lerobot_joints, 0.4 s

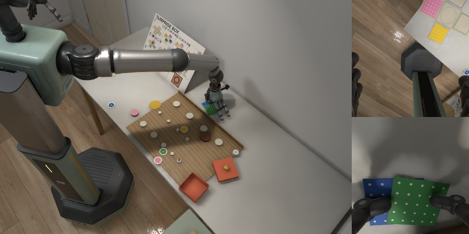R joints 77 69 -127 50 -50 20 -145, 380 -732 5, -7 -7 -100, -68 -73 10, 45, tips 0 -32 129, 23 102 129, 0 30 130, -23 103 129. L joints 131 39 -108 118 -84 32 -105, 449 183 396, 0 0 -100, 0 -100 0, 126, tips 0 76 145, 23 -74 147, 0 -74 147, -23 -74 147. Torso joints 808. Base. Camera -594 -731 1252, 56 12 -82, 23 -97 1
{"right_j1.pos": 77.3, "right_j2.pos": 68.5, "right_j3.pos": -126.8, "right_j4.pos": 50.1, "right_j5.pos": -50.0, "right_j6.pos": 20.1, "right_j7.pos": -145.1, "right_grip.pos": 35, "right_thumb_x.pos": 0.0, "right_thumb_y.pos": -32.0, "right_thumb_z.pos": 128.6, "right_index_x.pos": 23.0, "right_index_y.pos": 102.4, "right_index_z.pos": 129.1, "right_middle_x.pos": 0.0, "right_middle_y.pos": 30.4, "right_middle_z.pos": 130.2, "right_ring_x.pos": -23.0, "right_ring_y.pos": 102.7, "right_ring_z.pos": 128.9, "left_j1.pos": 131.5, "left_j2.pos": 39.2, "left_j3.pos": -108.2, "left_j4.pos": 117.8, "left_j5.pos": -83.6, "left_j6.pos": 32.0, "left_j7.pos": -104.8, "left_grip.pos": 100, "left_thumb_x.pos": 0.0, "left_thumb_y.pos": 75.7, "left_thumb_z.pos": 144.9, "left_index_x.pos": 23.0, "left_index_y.pos": -74.1, "left_index_z.pos": 146.5, "left_middle_x.pos": 0.0, "left_middle_y.pos": -74.1, "left_middle_z.pos": 146.5, "left_ring_x.pos": -23.0, "left_ring_y.pos": -74.1, "left_ring_z.pos": 146.5, "t1.pos": 808.2, "forward.pos": 0.0, "left.pos": 0.0, "turn_left.pos": 0.0}

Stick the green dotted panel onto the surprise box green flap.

{"right_j1.pos": 75.9, "right_j2.pos": 69.1, "right_j3.pos": -127.4, "right_j4.pos": 47.7, "right_j5.pos": -48.7, "right_j6.pos": 22.2, "right_j7.pos": -146.7, "right_grip.pos": 36, "right_thumb_x.pos": 0.0, "right_thumb_y.pos": -32.2, "right_thumb_z.pos": 128.5, "right_index_x.pos": 23.0, "right_index_y.pos": 102.8, "right_index_z.pos": 128.8, "right_middle_x.pos": 0.0, "right_middle_y.pos": 30.5, "right_middle_z.pos": 130.0, "right_ring_x.pos": -23.0, "right_ring_y.pos": 103.0, "right_ring_z.pos": 128.6, "left_j1.pos": 131.5, "left_j2.pos": 39.2, "left_j3.pos": -108.2, "left_j4.pos": 117.8, "left_j5.pos": -83.6, "left_j6.pos": 32.0, "left_j7.pos": -104.8, "left_grip.pos": 100, "left_thumb_x.pos": 0.0, "left_thumb_y.pos": 75.8, "left_thumb_z.pos": 144.9, "left_index_x.pos": 23.0, "left_index_y.pos": -74.1, "left_index_z.pos": 146.5, "left_middle_x.pos": 0.0, "left_middle_y.pos": -74.1, "left_middle_z.pos": 146.5, "left_ring_x.pos": -23.0, "left_ring_y.pos": -74.1, "left_ring_z.pos": 146.5, "t1.pos": 808.1, "forward.pos": 0.0, "left.pos": 0.0, "turn_left.pos": 0.0}
